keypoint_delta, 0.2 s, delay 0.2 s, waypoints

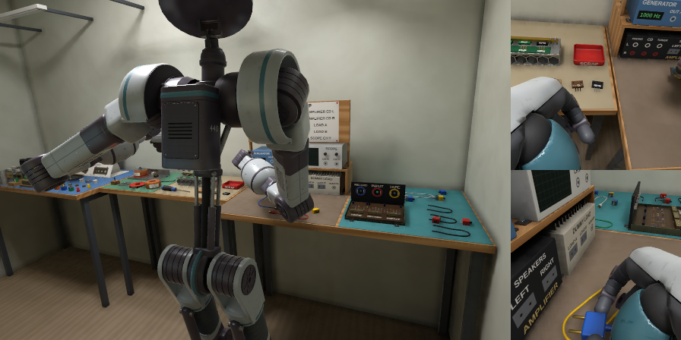R 76 494 1541, 19 86 48, 93 0 -38, 13, tips 25 35 133, 28 80 136, 8 56 78. L -345 341 1410, 45 80 -38, -22 -32 -92, 20, tips 24 -30 133, 26 -86 135, 8 -55 93. Base. Camera 1383, -1 24 97, 100 6 0

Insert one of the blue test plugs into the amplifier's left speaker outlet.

R507508508509498497486498507t503526487i504472483m500500500 L499500499502500501502499501t500500500i500500501m500500500 B500500500
